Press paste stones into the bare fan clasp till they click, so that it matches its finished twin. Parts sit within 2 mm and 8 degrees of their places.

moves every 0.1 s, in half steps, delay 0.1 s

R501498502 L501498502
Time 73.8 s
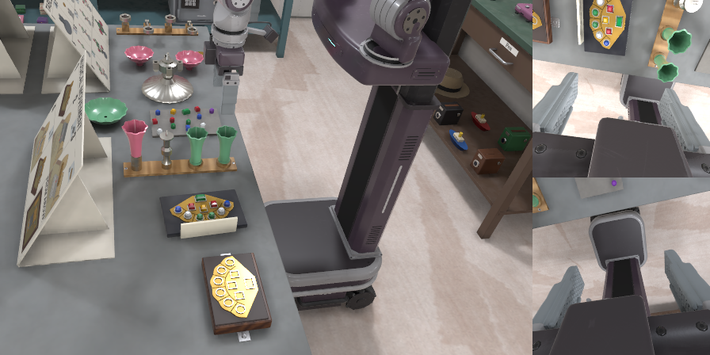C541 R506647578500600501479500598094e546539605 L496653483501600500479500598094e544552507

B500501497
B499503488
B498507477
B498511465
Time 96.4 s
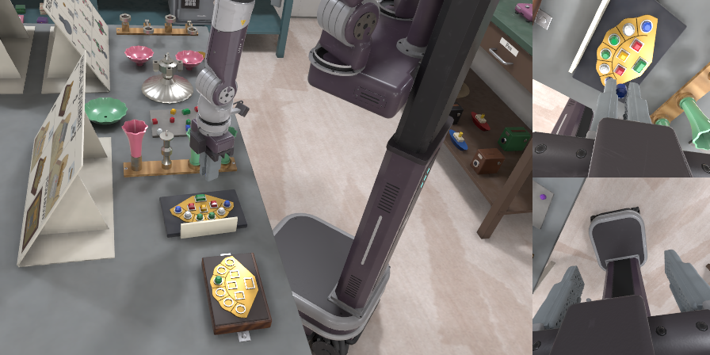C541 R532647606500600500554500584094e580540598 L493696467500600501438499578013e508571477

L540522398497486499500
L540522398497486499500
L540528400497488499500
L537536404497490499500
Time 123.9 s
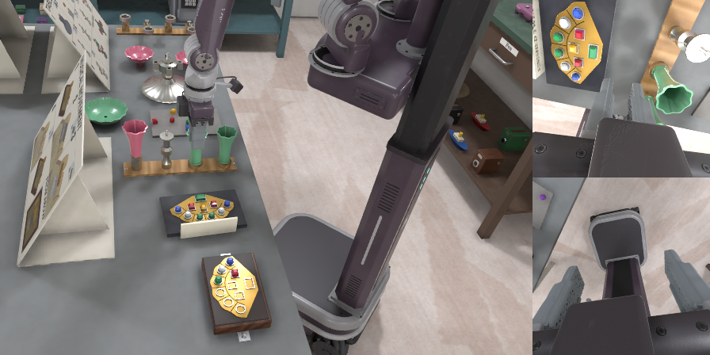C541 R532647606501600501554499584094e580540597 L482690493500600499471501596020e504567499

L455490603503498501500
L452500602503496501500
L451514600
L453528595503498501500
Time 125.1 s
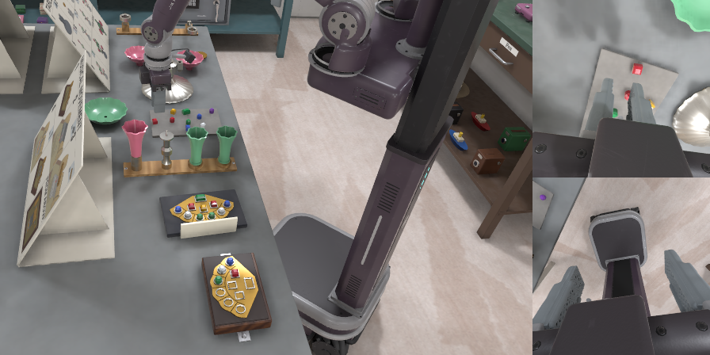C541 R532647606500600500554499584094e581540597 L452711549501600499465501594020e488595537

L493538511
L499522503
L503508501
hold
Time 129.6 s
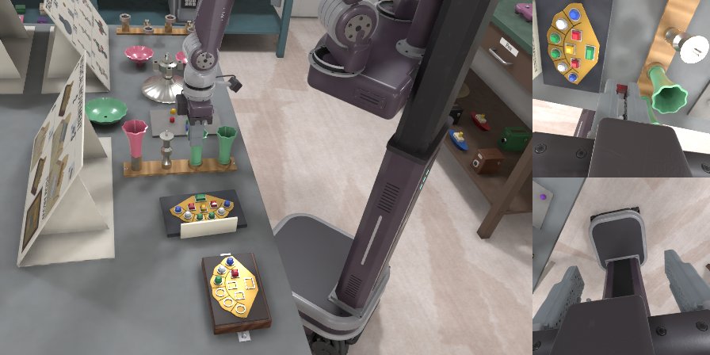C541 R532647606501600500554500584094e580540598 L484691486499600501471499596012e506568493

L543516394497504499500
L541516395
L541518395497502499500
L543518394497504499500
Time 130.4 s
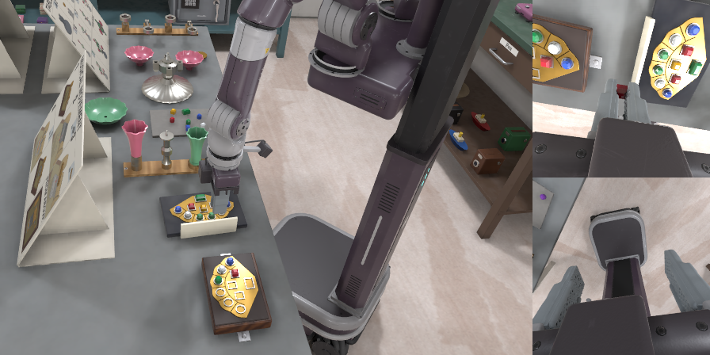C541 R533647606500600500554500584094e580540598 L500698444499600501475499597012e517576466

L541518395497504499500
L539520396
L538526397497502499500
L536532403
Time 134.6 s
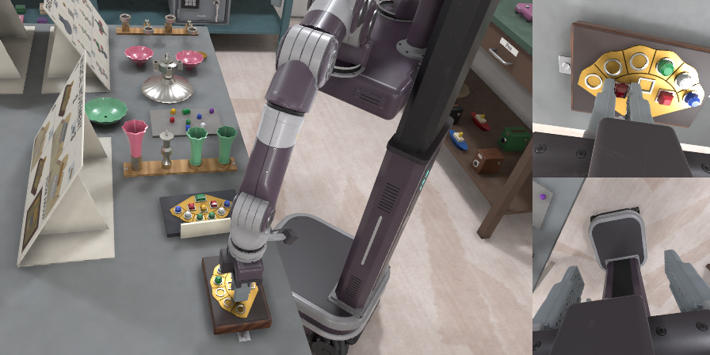C541 R533647606500600500554499584094e580540598 L513717407500600500478500598017e529603444

L496450524
L491446555
L486452581500500500503
L481460599
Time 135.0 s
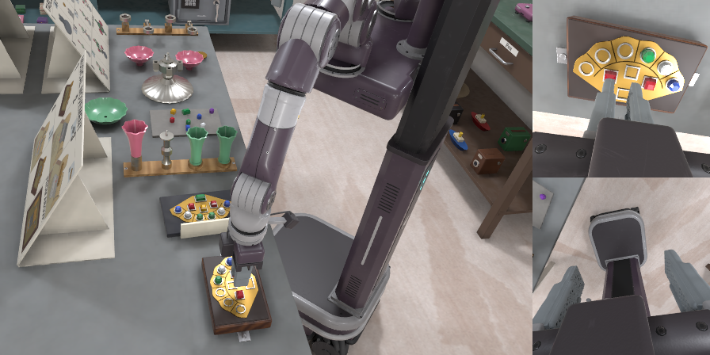C541 R533647606500600501554499584094e580540598 L512708412500600499478501598017e528592448

L479470607
L479478611
L480480609
L480480609
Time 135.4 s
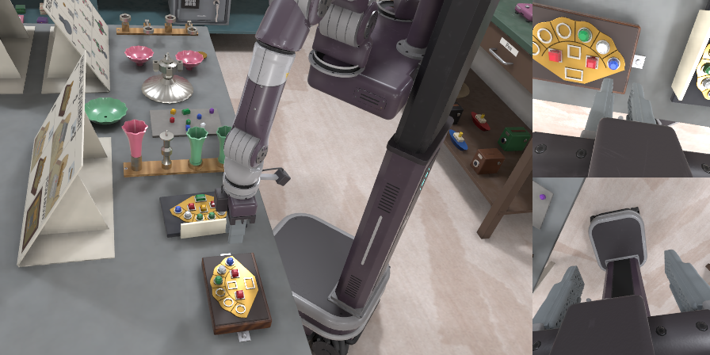C541 R533647606501600501554499584094e580540597 L507701434500600499478501598020e523580459

L479480611
L480480613503502501500
L479480611
L480480609
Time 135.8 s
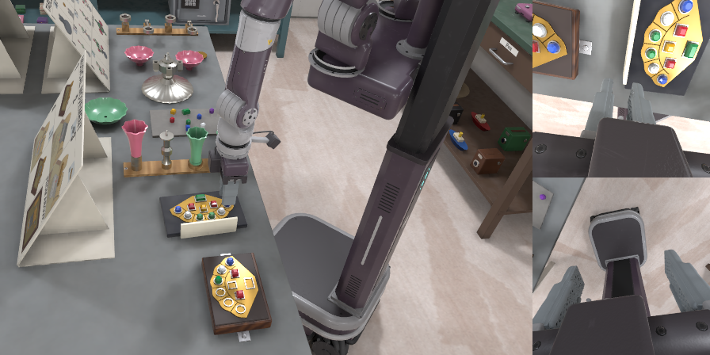C541 R533647606501600501554499584094e580540597 L503697457500600499478501598020e517573472

L479482611
L479482611
L480482613
L480484613503500501500
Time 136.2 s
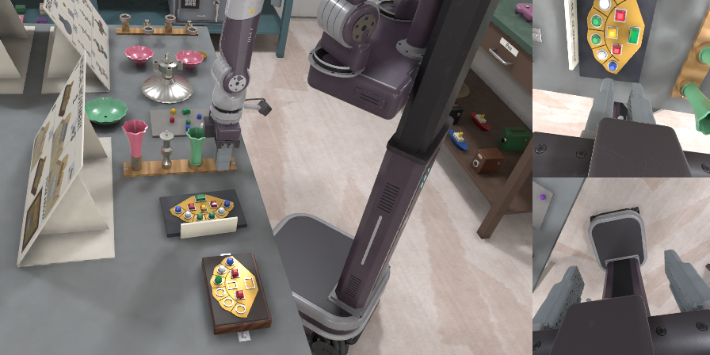C541 R533647606501600501554499584094e580540597 L498693480500600499479501598020e511568488

L480488613
L480490613
L480494613
L480500613
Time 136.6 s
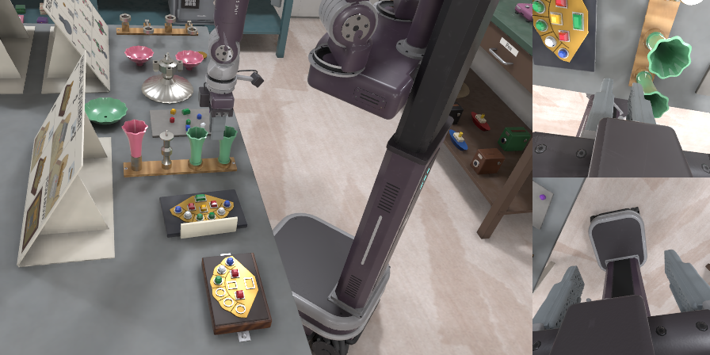C541 R532647606501600501554499584094e580540597 L493690506500600499478501598020e508565511

L480512613
L481524610
L482538605
L484552599
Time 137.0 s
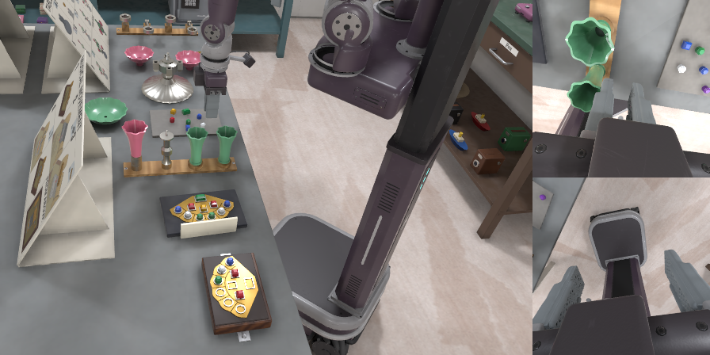C541 R533647606500600500554499584094e580540597 L488693527500600498479502598020e505568524

L485562591
L487572583
L490574567
L493570549
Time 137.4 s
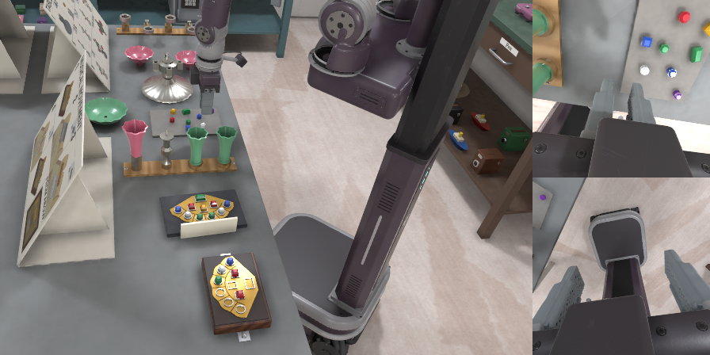C541 R532647606500600500554499584094e580540597 L485706546500600498479502598020e501581539

L497558530
L498542513
L500522504
L503508501
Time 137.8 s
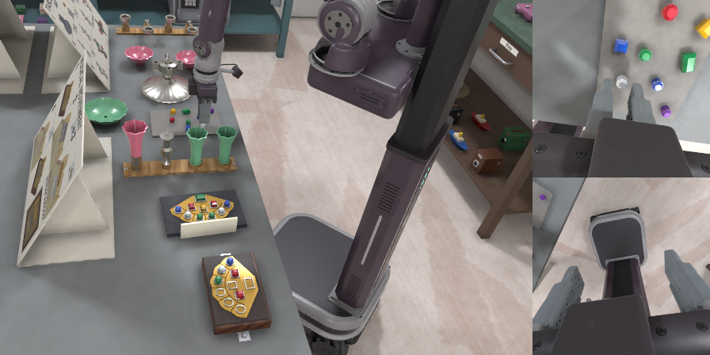C541 R533647606500600500554499584094e581540597 L483719553500600499479501598020e498594545

hold
hold
hold
L500508500
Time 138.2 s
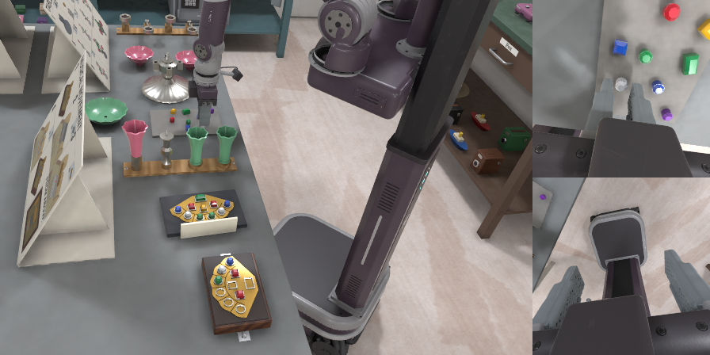C541 R533647606500600500554499584094e581540597 L484720553500600499479501598020e498595545

L500516500
L502516499
L500510500
hold
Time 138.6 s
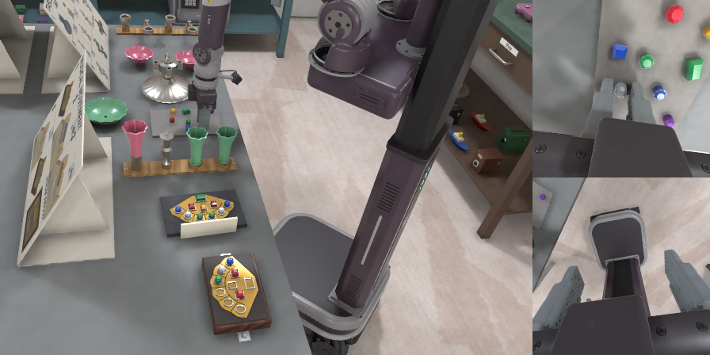C541 R532647606500600500554499584094e580540597 L483723553500600499479500598020e497598546

hold
L503498501500500500480
hold
hold
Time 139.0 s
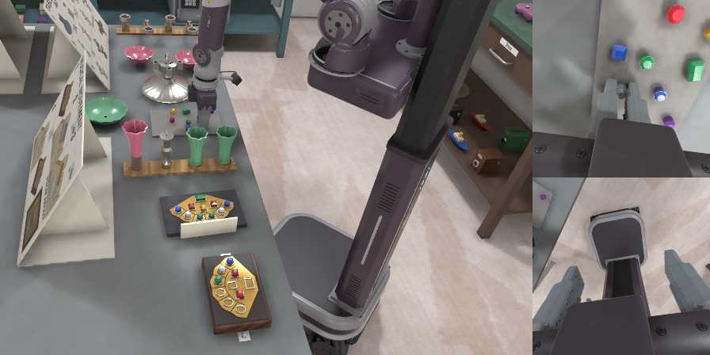C541 R533647606500600500554499584094e581540597 L483723553500600499479501598013e497598546

L502498499
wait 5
L503500498
hold
hold
hold
L502476499
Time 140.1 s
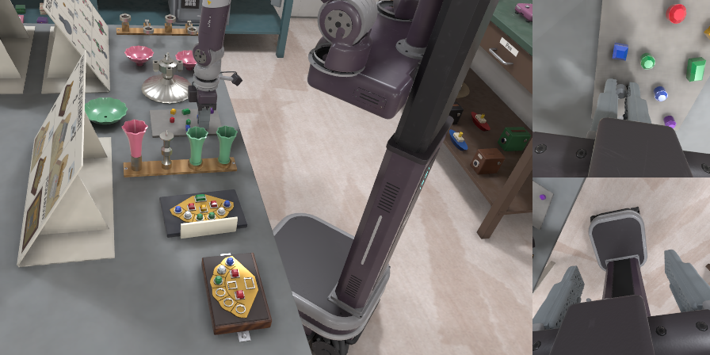C541 R533647606500600500554499584094e580540597 L484723553500600500479500598013e497598546

L502450496
L505424478500498500500
L509410457500496500500
L511410437500492500500
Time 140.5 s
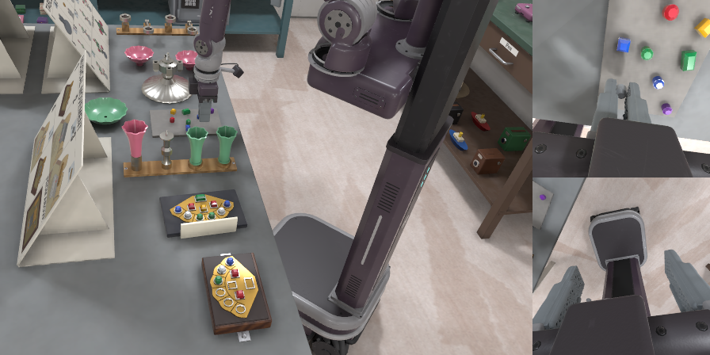C541 R532647606501600500554500584094e580540597 L484712550499600500478500598013e500584541

L513420422499488498500
L515432409499486498500
L516442401499486498500
L519456394499486498500
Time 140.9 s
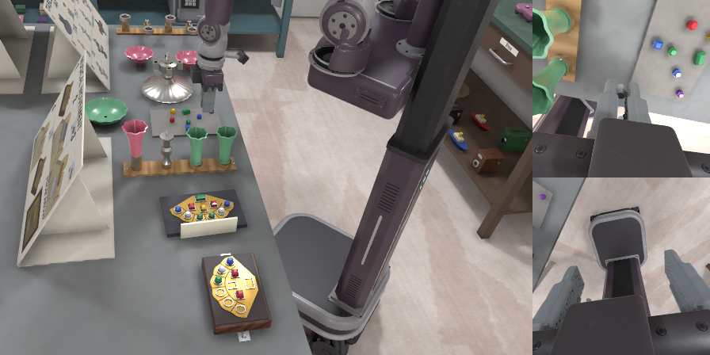C541 R533647606501600500554500584094e580540597 L486697536499600501471499596013e504572530

L519470390497486499500
L521486386497486499500
L520496384497486499500
L520502384497486499500
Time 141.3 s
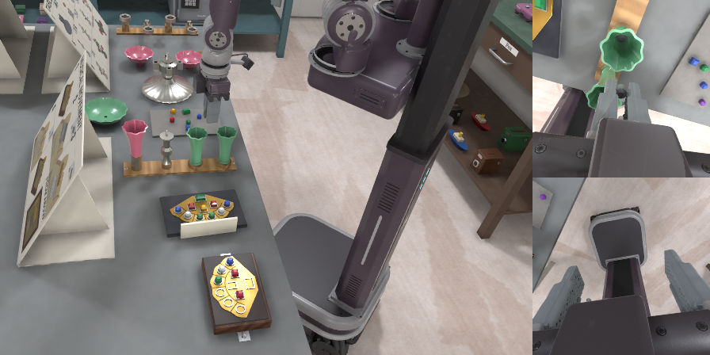C541 R533647606500600500554500584094e580540598 L490690513500600501462499592013e507565512

L519506382497486499500
L519508382497486499500
L520510384497486499500
L521514386497486499500
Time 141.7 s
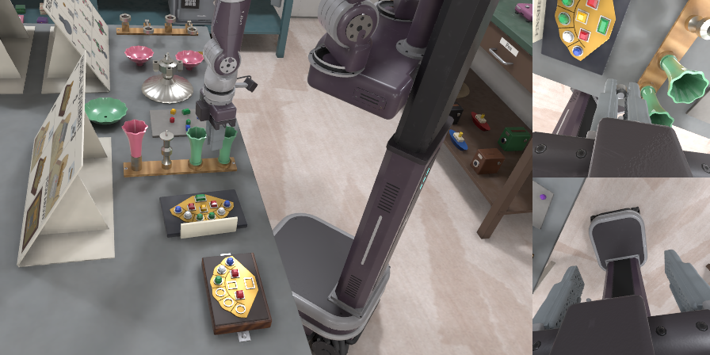C541 R532647606500600500554500584094e580540598 L494692485500600501452499587013e510567489

L521516386497486499500
L520514384496486500500
L521514386496486500500
L523516385497486499500
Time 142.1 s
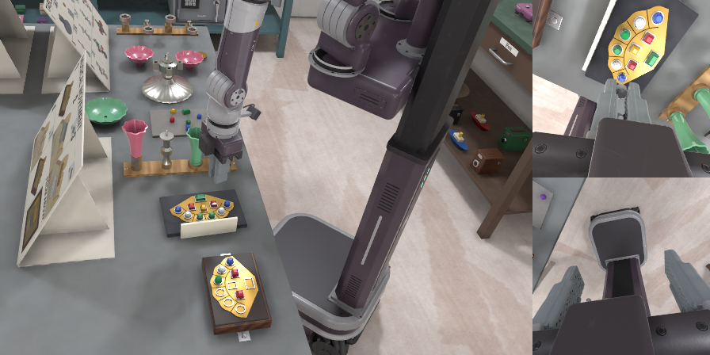C541 R532647606500600500554500584094e580540597 L498695464500600501444499583013e514571477

L521516386497486499500
L520516384497486499500
L519516385497486499500
L520516387498486501500
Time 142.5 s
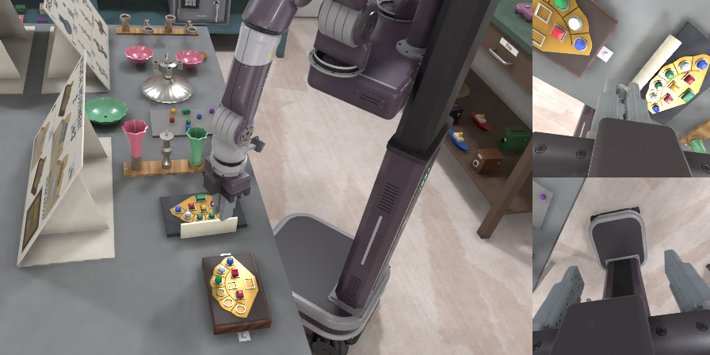C541 R533647606500600500554500584094e580540598 L502699440500600501436499577013e519578463

L521518389498486501500
L521522389497488499500
L519530394497490499500
L516540415497492499500
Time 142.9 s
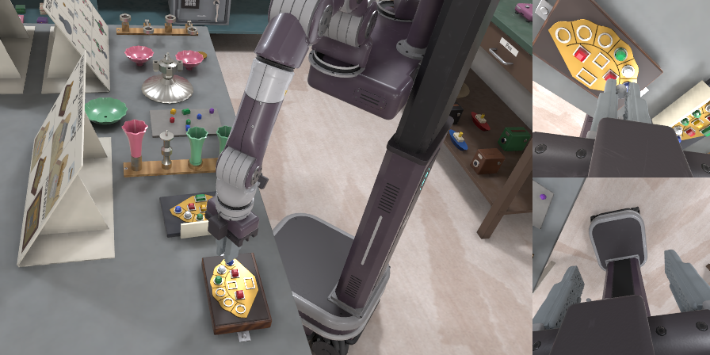C541 R533647606500600500554500584094e580540598 L505703416500600501429499570013e525589451

L512546439
L505540466
L503528489
L502514499
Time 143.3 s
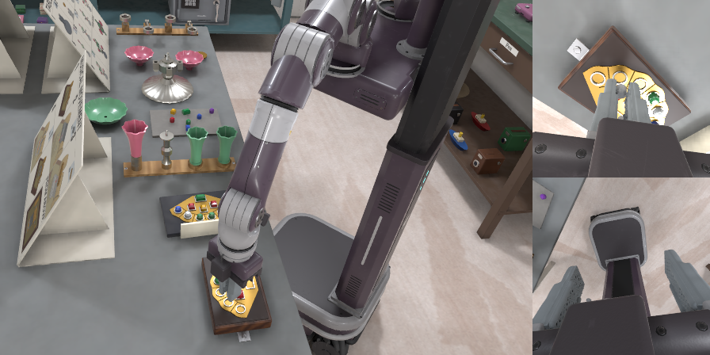C541 R533647606500600500554499584094e580540598 L508713403501600501427500568013e527603444

hold
hold
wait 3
L499498503
hold
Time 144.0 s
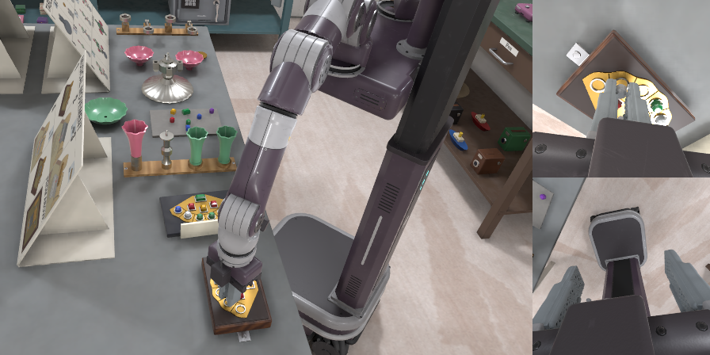C541 R533647606500600500554499584094e580540598 L508715402500600500426500568013e527605444

hold
hold
L500502500
L500508500
L501510502
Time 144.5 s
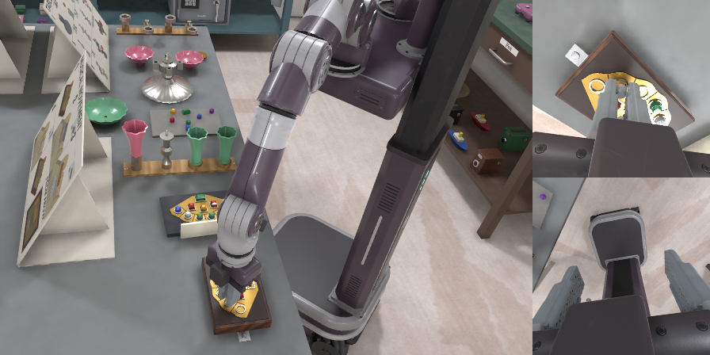C541 R533647606500600500554499584094e580540598 L507715402500600500426500568013e527605444

L502510503
L501508502
L501510502
L501512502
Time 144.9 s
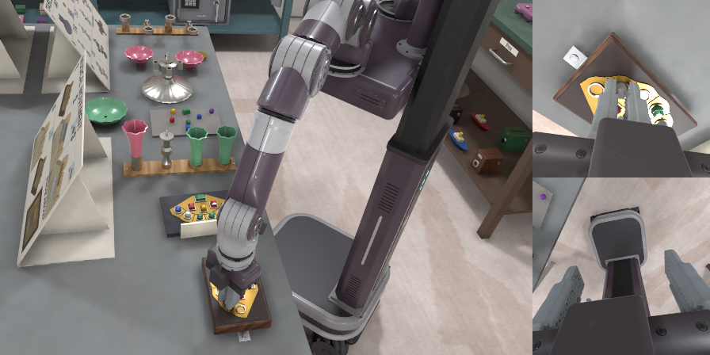C541 R533647606500600500554500584094e580540598 L508717402500600500426500568013e526607444

hold
hold
L501506502
L501498502
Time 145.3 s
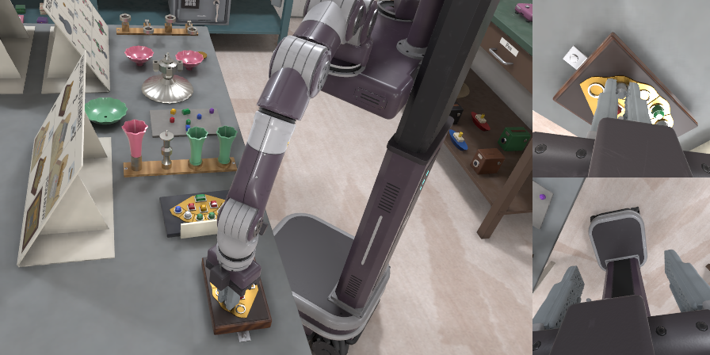C541 R533647606500600500554499584094e580540597 L508717402500600500426500568013e526608444

L501494502
L501490502
hold
hold
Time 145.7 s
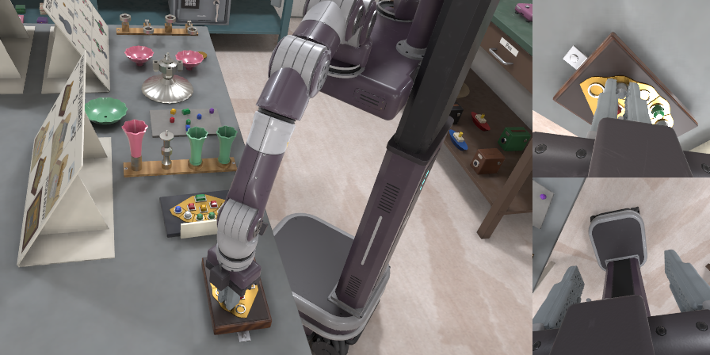C541 R533647605500600501554499584094e580540598 L508717402500600500426500568013e527607444

L501490502498500501510
L501490502498500501505
L502490503
L501478506
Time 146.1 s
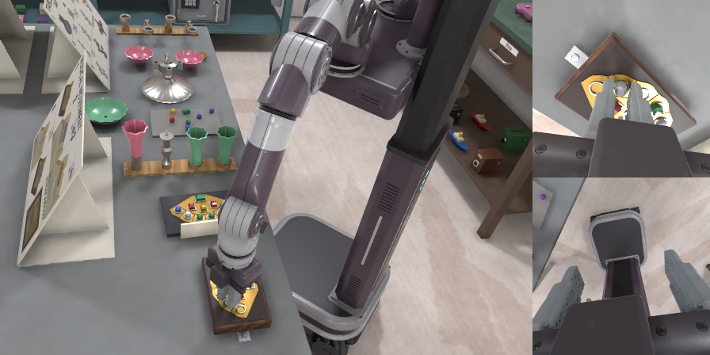C541 R533647606500600500554500584094e581540598 L508716402500600499426500568018e527606444

L498458513
L490446541
L484448573502502499500
L480456597502504499500
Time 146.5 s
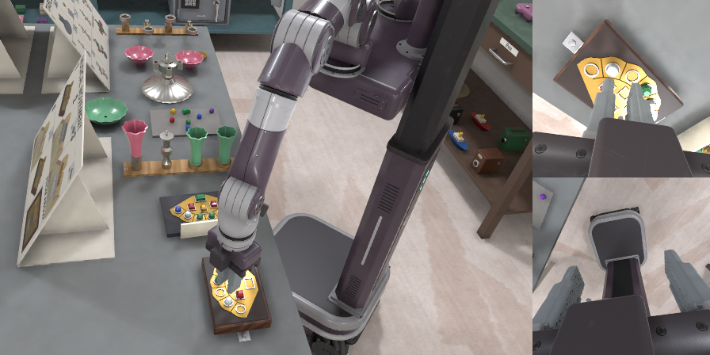C541 R533647606500600501554499584094e580540598 L506707408500600499426500568018e526597446

L477468608502506499500
L476476611503506501500
L475480612503506501500
L476480613502506499500
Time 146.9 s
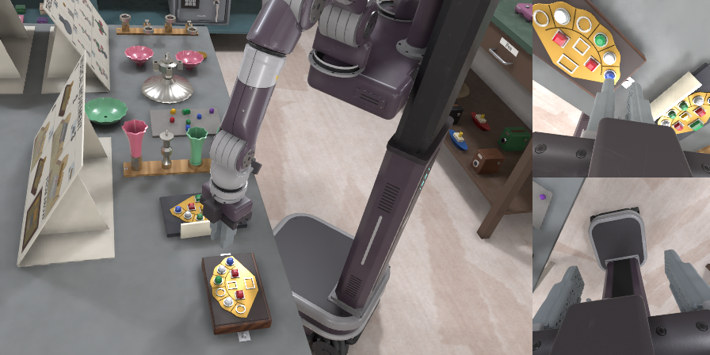C541 R533647606501600500554499584094e580540598 L501701430500600499429500570018e521583457

L476480613502506499500
L477480615503506501500
L479480614503506501500
L477480612503506501500
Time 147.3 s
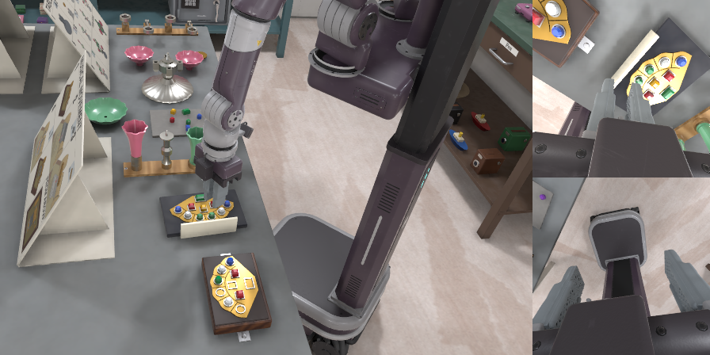C541 R533647606501600501554499584094e580540597 L496697454500600499432501573018e515575470

L476482613503506501500
L476482613503506501500
L477482615503506501500
L477484615503508501500
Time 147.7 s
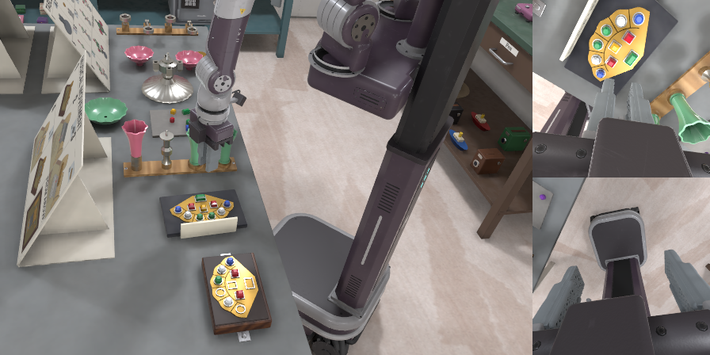C541 R533647606501600501554499584094e580540597 L490693478500600499435501576018e510569486

L476488613503508501500
L474490614502506499500
L477492615502506499500
L476496618503506501500
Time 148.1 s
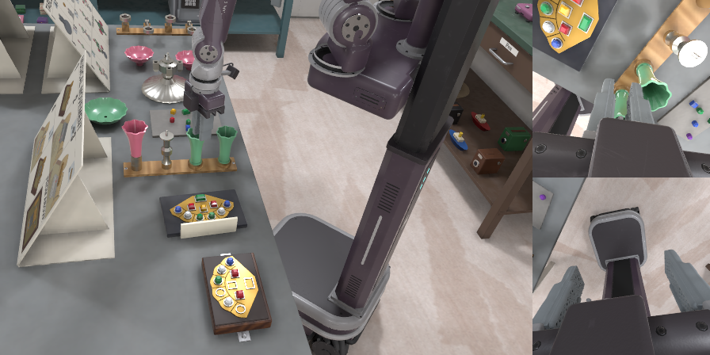C541 R532647606501600501554499584094e580540597 L485690502500600499439501579018e506566503

L477504615503506501500
L479512614503506501500
L479520614503506501500
L479528611504508500500
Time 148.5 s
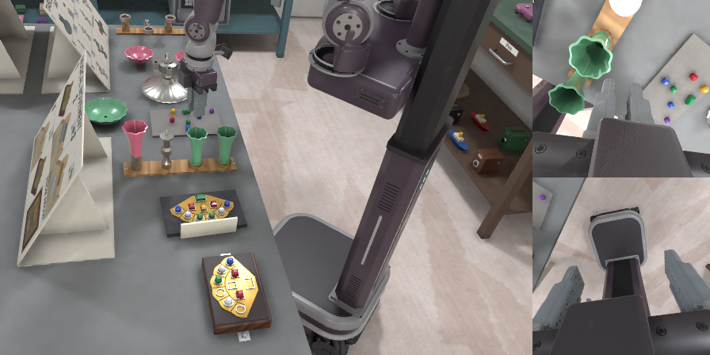C541 R532647606500600500554499584094e580540597 L479692526500600498442501582018e503568520

L477536608504508500500
L478544605503506501500
L481550603503506501500
L481556599503506501500
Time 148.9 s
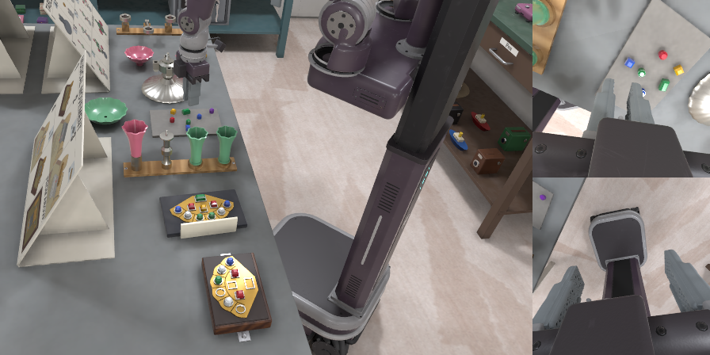C541 R532647606500600500554499584094e580540597 L474701548501600499447502584018e499577536

L481560591
L487562574504504502500
L491560555
L496548528
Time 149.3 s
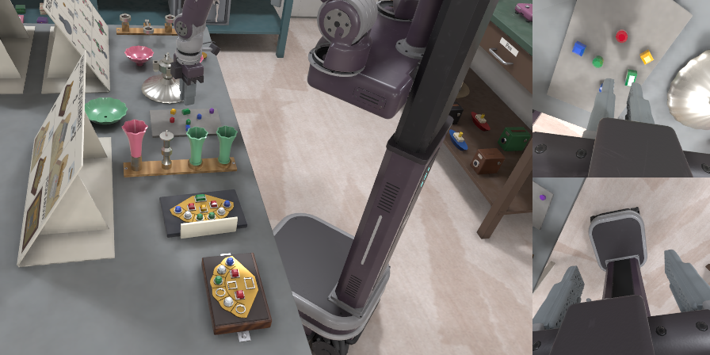C541 R532647606500600500554499584094e581540597 L471714566501600499449501586018e497592549

L499532510
L501516502
hold
L503500501
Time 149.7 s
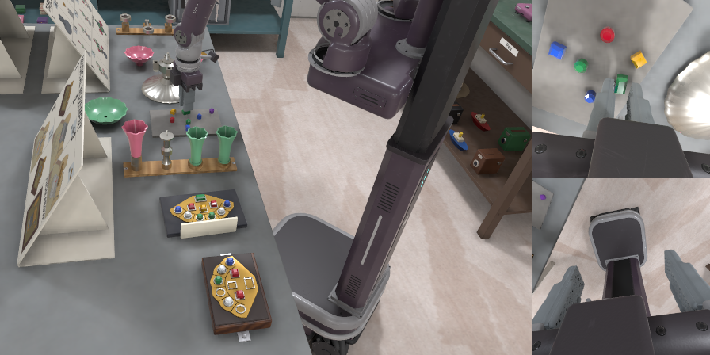C541 R533647606500600500554499584094e581540597 L470720568500600500449500586018e496600551

hold
hold
hold
L500508500
L500516500
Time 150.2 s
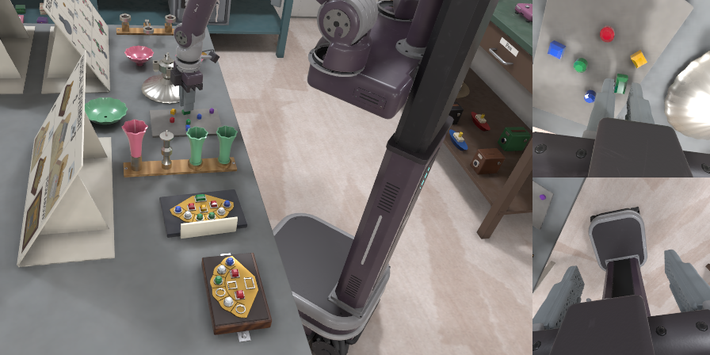C541 R533647606500600500554499584094e581540597 L470720568500600500449500586018e496600551

L502516499
L502510499
L502504499
hold
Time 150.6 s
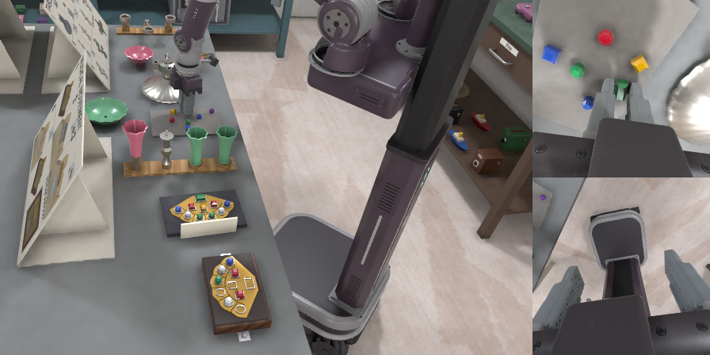C541 R532647606500600500554499584094e581540597 L470723568500600500449500586018e496603552

hold
L502498499500500500482
hold
hold
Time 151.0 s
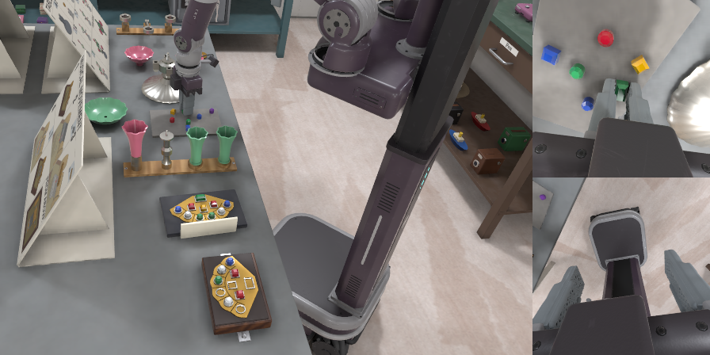C541 R533647606500600500554499584094e581540597 L470723568500600500449500586012e496603552

hold
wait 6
L504476500
L504454495
L509434476500496500500
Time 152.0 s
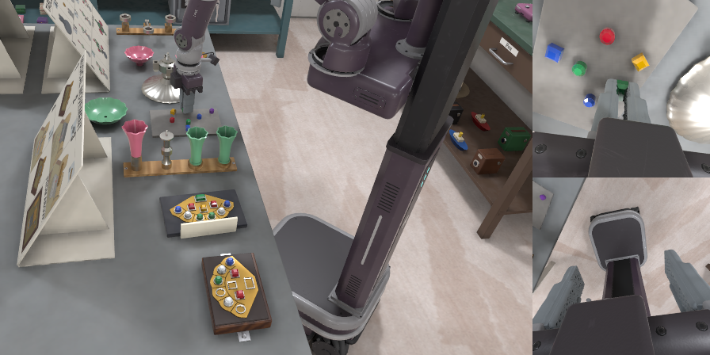C541 R532647606501600500554499584094e581540597 L470720568500600501449499586012e496602551

L517426455499492498500
L524428431499486498500
L526434416497480499500
L528442408497476499500
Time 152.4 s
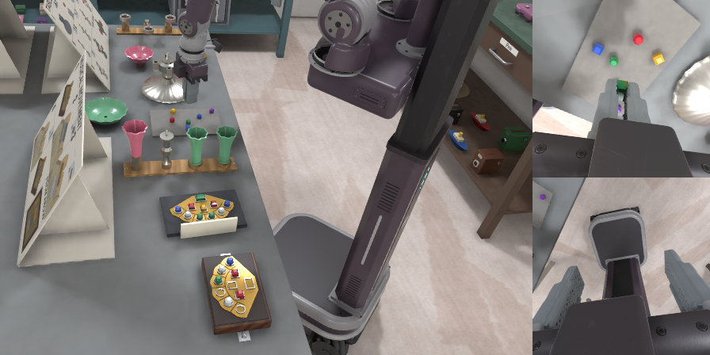C541 R533647606501600500554500584094e581540597 L474706557499600501443499582012e498586545

L530448404499474498500
L534454402499474498500
L534460399497474499500
L535466396497474499500
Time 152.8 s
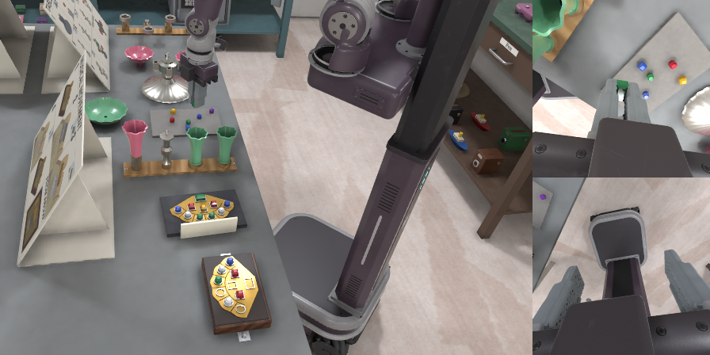C541 R533647606501600500554500584094e580540597 L480695537499600501429499570012e502573531

L534474395499474498500
L535482392499472498500
L536492394497472499500
L537498393497474499500
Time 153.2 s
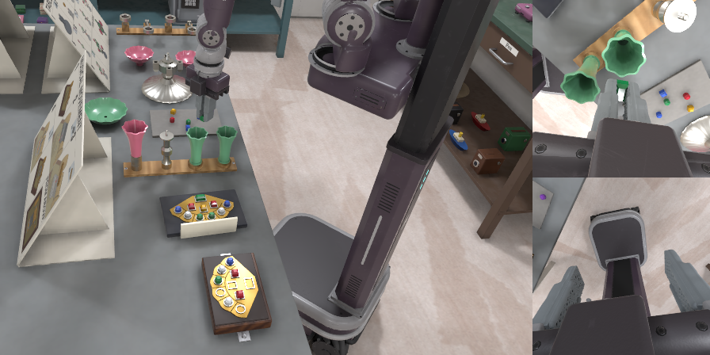C541 R532647606501600500554500584094e580540597 L487690514500600501416499555012e506566515

L536502391497474499500
L536506391497474499500
L536510391497474499500
L538514390497474499500
